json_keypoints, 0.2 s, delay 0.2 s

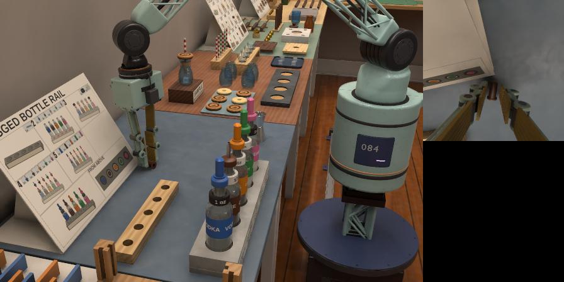R 611 -660 35, 3 8 -100, -93 36 0, 29. Base. Camera 1703 -175 665, -87 -23 -44, -26 97 0
{"arm": {"points": [607.8, -669.9, 154.1, 634.2, -668.8, 34.5, 588.4, -651.3, 34.6]}, "base": [0.0, 0.0, 0.000]}

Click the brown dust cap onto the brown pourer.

{"arm": {"points": [608.1, -668.2, 146.1, 634.9, -667.6, 26.6, 589.1, -650.0, 26.5]}, "base": [-0.1, 0.0, 0.000]}
